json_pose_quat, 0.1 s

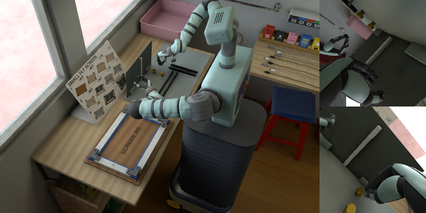R 463 -248 128, 10 0 -100, 100 0 10, 0, tips 13 37 104, 18 45 105, 4 41 105. L 527 -48 132, 100 0 5, 0 100 0, 25, tips 13 -20 104, 18 -58 105, 3 -58 105. Base. Camera -153 1079 1384, 28 -60 -75, -90 -43 0
{"right": {"position": [0.463, -0.248, 0.128], "rotation": [0.035, 0.707, 0.705, 0.034], "gripper": 0.000, "thumb": [0.013, 0.037, 0.104], "index": [0.018, 0.045, 0.105], "middle": [0.004, 0.041, 0.105]}, "left": {"position": [0.527, -0.048, 0.132], "rotation": [0.723, 0.000, 0.691, -0.001], "gripper": 0.025, "thumb": [0.013, -0.020, 0.104], "index": [0.018, -0.058, 0.105], "middle": [0.003, -0.058, 0.105]}, "base": [0.000, 0.000, 0.000]}

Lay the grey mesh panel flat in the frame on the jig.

{"right": {"position": [0.464, -0.246, 0.128], "thumb": [0.012, 0.039, 0.103], "index": [0.018, 0.042, 0.104], "middle": [0.003, 0.040, 0.104]}, "left": {"position": [0.528, -0.046, 0.132], "rotation": [0.723, -0.001, 0.691, -0.001], "thumb": [0.013, -0.021, 0.104]}, "base": [-0.001, -0.025, 0.003]}
